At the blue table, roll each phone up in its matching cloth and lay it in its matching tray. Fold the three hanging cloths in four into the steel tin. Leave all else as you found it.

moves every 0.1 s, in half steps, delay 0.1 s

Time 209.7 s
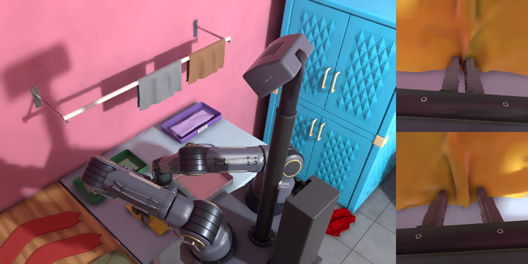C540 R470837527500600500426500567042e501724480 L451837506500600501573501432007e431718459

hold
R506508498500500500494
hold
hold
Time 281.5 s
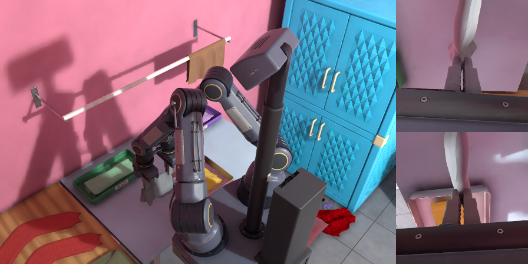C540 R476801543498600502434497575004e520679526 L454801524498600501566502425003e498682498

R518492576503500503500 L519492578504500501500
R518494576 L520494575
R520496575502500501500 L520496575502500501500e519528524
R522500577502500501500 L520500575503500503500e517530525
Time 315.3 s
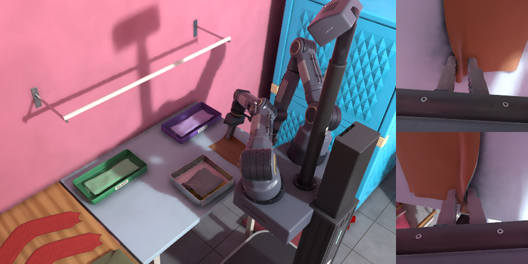C540 R580835599470591472566541563016e620710640 L546834635478595479431469435016e572748576

hold
R499498498
hold
hold
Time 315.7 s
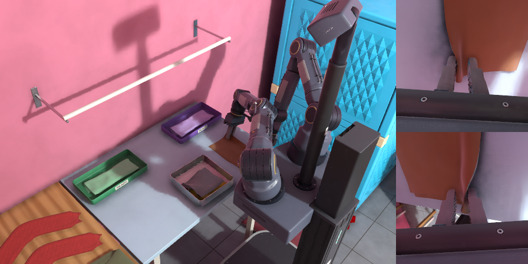C540 R580835599470591472566541563016e619710640 L546834635478595479431469435016e572748576

R500496500 L499496498
R502496501502500499500 L502494499502498499500
R507496504503500497500 L505494503503498497500
R513494509507500494500 L513494509506500492500
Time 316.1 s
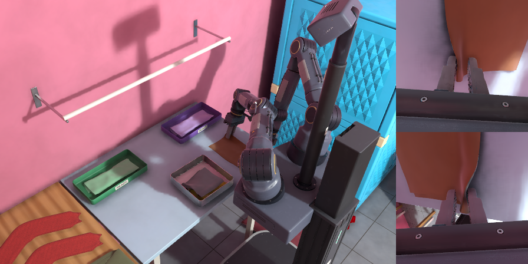C540 R581834599471592473566540563016e619709639 L546834635479596479431470434016e572747576

R518492514508500492500 L518492514510500489500
R521488517510500491500 L521488515511500489500
R521484517510500489505 L521484515513500488505
R513484511508498492500 L511482510510500491500
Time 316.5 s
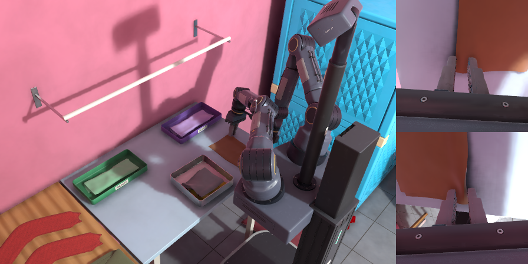C540 R585832603477595479569531566016e615702635 L551832639487598487429482432016e573742576

R505486505507496494510 L502484499508496492510
R503488505507490494500 L496488491507490494500
R503488505506484492509 L489488482505484497515
R504488509507480494500 L485488475503480497500
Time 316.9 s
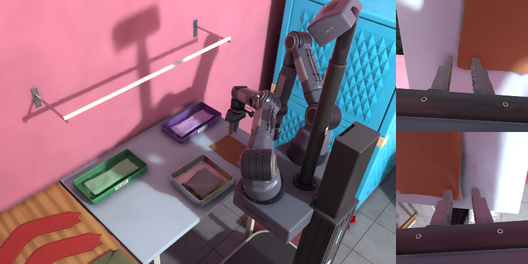C540 R586829605483597482565525572030e609697630 L550829638492599491433488426031e575736576

R505490511505474495505 L482488472503474497504
R504490514505470497500 L484490469503470497500
R502490516507468496504 L481490466503468497505
R500492516507466496500 L482492463502466499500
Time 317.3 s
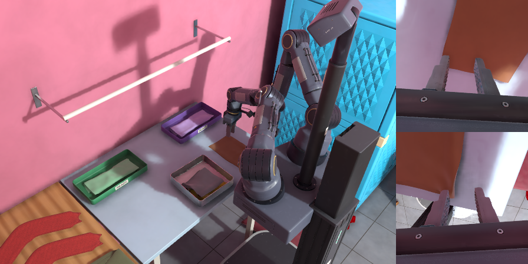C540 R587827608490598483549520585039e605693626 L546827632496600493451492413040e576729574

R498494517505464497505 L483492461502464499504
R495494520505464497500 L485492460502464499500
R493494520506464498505 L487494460502464499505
R490496517506466498500 L488496464502466499500
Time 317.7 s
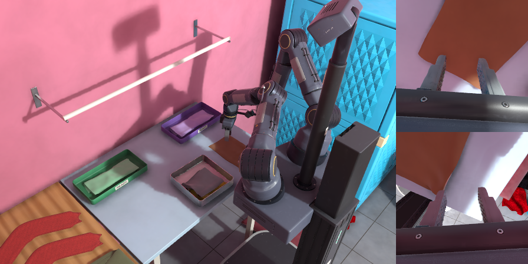C540 R586826613496599485524515596049e602691624 L543826624498600494476493403049e579723573

R490496515506468498503 L490496463502468499503
R487498514506470500500 L493496467502470501500
R487498512506470500503 L496498468502470501503
R486498510506472498500 L498500469502472499500
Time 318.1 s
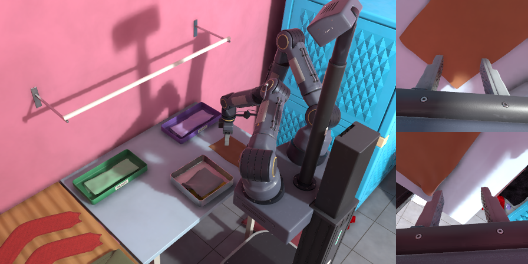C540 R584826617499599489501511599055e599691622 L541826617499600495499495400055e581720571

R484500510506472500500 L498500469502472499503
R482500509506472500500 L499500471502472501500
R480500510504474501505 L501500473502472501503e503486495
R477500508504472501500 L501500473502472499500e501488496
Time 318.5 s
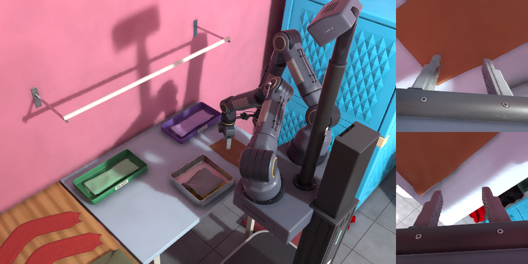C540 R580826619501600493480507598060e595691620 L541826611500600497521497402061e583717570

R479502506504472501503 L501502473502474499500
R476502504504472501500 L502502475502472501500
R474502503505472503503 L504502476502472501505
R473502501505472503500 L502502477502474499500
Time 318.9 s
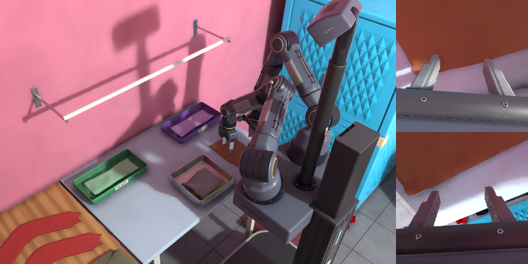C540 R575827621501600496459504591066e592692619 L541827606500600499541499409066e585715568

R471504501504472501503 L502504477500472500503
R473506499504472501500 L503506479501470502500
R472506497503472503500 L505506480501472502500
R474504496503474503500 L504504484502476499500
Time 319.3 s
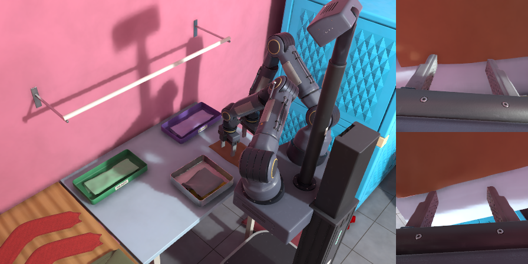C540 R568828621500600499441501581069e588694618 L542828602500600499559500420069e587715567

R479504497502478501503 L503506487500478500503
R482502496502486499500 L501504489500484500500
R489502497500492500500 L502502491500492500500
L501500496500496500500
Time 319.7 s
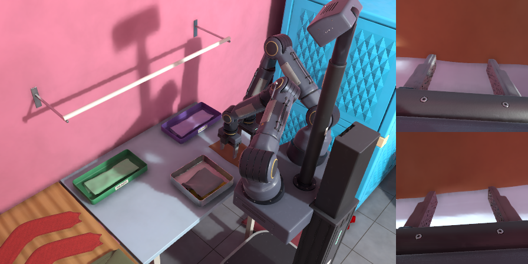C540 R565829621500600500432500573072e586695618 L543829600500600500569500427072e588716567

L501498498
hold
hold
R501502498 L499502498
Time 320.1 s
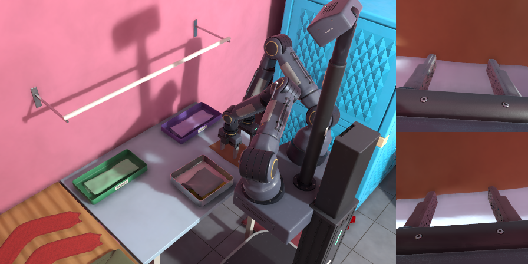C540 R565829621500600500431500573072e586695618 L543829600500600499569500428072e588716567

R501506498502500499500 L499508498502502499500
R501514496 L499516498
R498518494500502500500 L499520498500502500500e484506508
R499522496501504502500 L499522498500504500500e478502510
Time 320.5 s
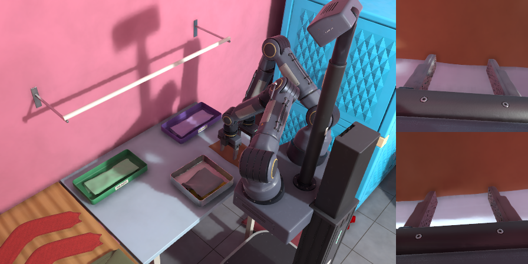C540 R565832620500600500432500573072e584698618 L543833600500600500568500427072e586717568

R501522496 L499520498e478502510
R500516494502502499500 L501516498502502499500
R499508496 L499510498
R499504498
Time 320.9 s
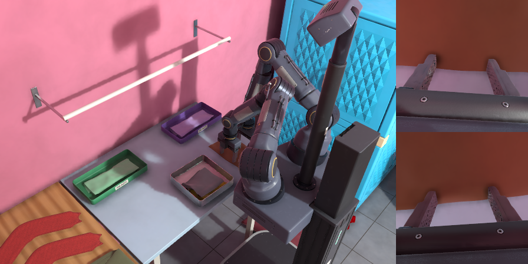C540 R565836620500600501433499574072e580701617 L543836600500600501567500426072e583718570

L499500498
R501498498
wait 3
R499500498 L499500498
R499504498 L501504498
